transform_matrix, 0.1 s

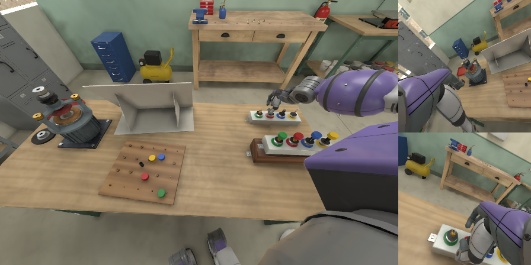R 459 -546 106, 10 13 -99, 81 -59 1, 16, tips 17 25 106, 17 69 108, 7 44 74, -10 41 66. L 339 383 429, 0 0 -100, -100 0 0, 96, tips 15 12 123, 21 -106 124, 4 -106 125, -12 -107 122. Base. Head -24 53. Camera 146 -30 566, 55 -25 -80, -41 -91 0
right matrix: 0.578 0.810 0.102 0.459 0.799 -0.587 0.131 -0.546 0.166 0.006 -0.986 0.106; gripper: 0.016; thumb: 0.017 0.025 0.106; index: 0.017 0.069 0.108; middle: 0.007 0.044 0.074; ring: -0.010 0.041 0.066
left matrix: 0.000 -1.000 0.001 0.339 -1.000 0.000 -0.002 0.383 0.002 -0.001 -1.000 0.429; gripper: 0.096; thumb: 0.015 0.012 0.123; index: 0.021 -0.106 0.124; middle: 0.004 -0.106 0.125; ring: -0.012 -0.107 0.122
base: 0.000 0.000 0.000
head: -0.420 0.926

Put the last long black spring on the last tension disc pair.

right matrix: 0.469 0.880 0.078 0.471 0.868 -0.475 0.145 -0.491 0.165 0.000 -0.986 0.104; ring: -0.010 0.040 0.065
left matrix: 0.000 -1.000 0.002 0.339 -1.000 0.000 -0.002 0.382 0.002 -0.002 -1.000 0.429
head: -0.423 0.926
